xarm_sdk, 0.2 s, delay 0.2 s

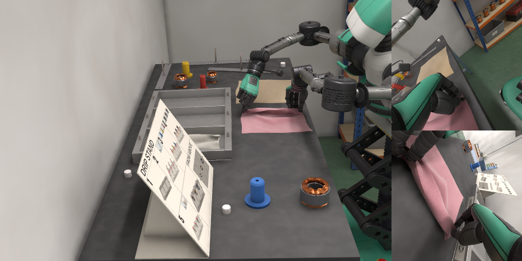R 547 -232 26, 42 -9 -90, 21 98 0, 0, tips 15 41 124, 16 55 125, 7 45 63, -10 43 56, -22 42 51. L 335 -165 23, 1 1 -100, 19 98 1, 0, tips 14 -47 121, 19 -57 125, 3 -58 125, -13 -52 121, -27 -53 109. Base. Camera 927 1461 845, -9 -88 -46, -99 14 -7
right.set_servo_cartesian([546.5, -232.5, 25.9, -179.9, 25.3, 168.1])
right.set_gripper_position(0)
right.move_thumb(15.2, 40.9, 123.9)
right.move_index(16.1, 55.2, 125.4)
right.move_middle(6.9, 45.3, 62.8)
right.move_ring(-10.1, 43.1, 55.9)
right.move_little(-21.7, 41.6, 50.9)
left.set_servo_cartesian([334.5, -164.6, 23.5, 179.4, 0.2, 168.8])
left.set_gripper_position(0)
left.move_thumb(14.0, -46.8, 121.5)
left.move_index(19.2, -57.1, 125.2)
left.move_middle(3.3, -57.8, 125.3)
left.move_ring(-12.8, -51.9, 121.2)
left.move_little(-27.2, -53.1, 109.2)
base.move(0.0, 0.0, 0.0)

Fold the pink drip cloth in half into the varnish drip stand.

right.set_servo_cartesian([549.1, -221.6, 47.6, -179.9, 25.3, 168.6])
right.move_thumb(15.3, 46.8, 121.7)
right.move_index(17.2, 48.6, 123.2)
right.move_middle(6.9, 44.2, 64.4)
right.move_ring(-10.1, 42.1, 57.4)
right.move_little(-21.7, 41.7, 52.0)
left.set_servo_cartesian([336.8, -156.7, 38.8, 179.9, 0.0, 168.3])
left.move_thumb(19.4, -71.7, 107.6)
left.move_index(19.6, -38.7, 117.1)
left.move_middle(4.2, -48.1, 121.1)
left.move_ring(-12.7, -51.8, 121.2)
left.move_little(-27.1, -53.0, 109.2)
base.move(0.0, 0.1, 0.0)
